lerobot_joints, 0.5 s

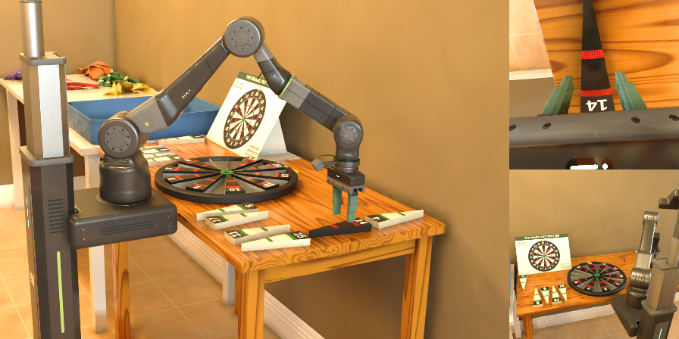R joints 34 56 65 0 59 146, 532 -400 52, 0 0 -100, 0 100 0, 54. Torso joints 446. Base. Camera -553 -1919 700, 45 85 -28, 88 -47 2
{"j1.pos": 34.1, "j2.pos": 56.5, "j3.pos": 64.6, "j4.pos": -0.1, "j5.pos": 58.8, "j6.pos": 145.7, "grip.pos": 49, "t1.pos": 446.1, "forward.pos": 0.0, "left.pos": 0.0, "turn_left.pos": 0.0}

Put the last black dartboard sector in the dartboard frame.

{"j1.pos": 34.1, "j2.pos": 57.7, "j3.pos": 64.7, "j4.pos": -0.1, "j5.pos": 57.7, "j6.pos": 146.2, "grip.pos": 49, "t1.pos": 446.1, "forward.pos": 0.1, "left.pos": 0.0, "turn_left.pos": 0.0}
